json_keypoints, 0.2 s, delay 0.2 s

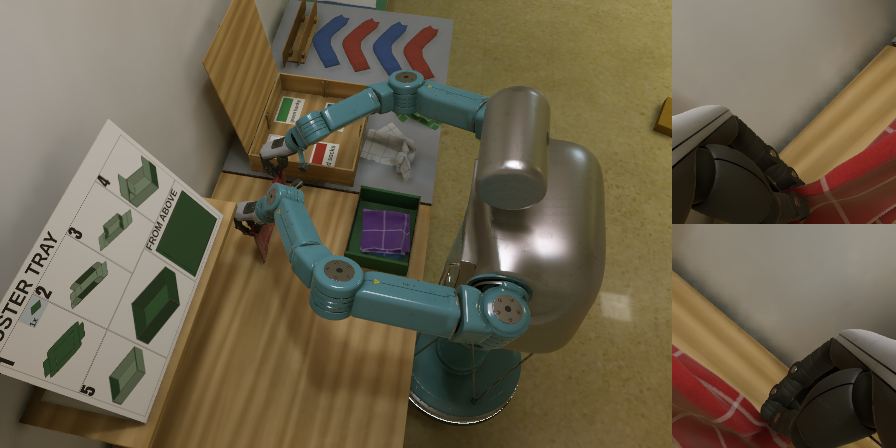R 661 -145 136, 2 0 -100, 100 -1 2, 0, tips 14 49 121, 23 51 124, 4 54 125. L 663 45 137, 3 0 -100, -100 1 -3, 0, tips 15 -37 125, 22 -49 125, 2 -47 125. Base. Camera 283 638 1256, 13 -50 -85, -97 -25 0
{"right": {"points": [658.0, -145.0, 256.1, 650.8, -144.7, 135.9, 670.8, -144.8, 136.4], "thumb": [14.2, 49.2, 120.6], "index": [23.1, 50.5, 123.8], "middle": [4.1, 54.2, 125.3]}, "left": {"points": [659.7, 45.2, 256.5, 652.9, 45.5, 136.3, 672.9, 45.4, 136.8], "thumb": [14.7, -37.3, 125.4], "index": [21.6, -49.4, 125.4], "middle": [2.4, -46.6, 124.7]}, "base": [0.0, 0.0, 0.000]}

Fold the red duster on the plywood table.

{"right": {"points": [625.6, -145.3, 240.6, 620.9, -144.9, 120.2, 640.9, -145.0, 121.1], "thumb": [18.4, 65.9, 111.6], "index": [19.7, 38.3, 117.1], "middle": [4.9, 44.8, 120.5]}, "left": {"points": [627.0, 45.8, 240.5, 622.4, 46.1, 120.1, 642.3, 45.9, 121.0], "thumb": [19.0, -70.8, 110.4], "index": [19.2, -29.7, 115.7], "middle": [4.8, -38.3, 119.8]}}
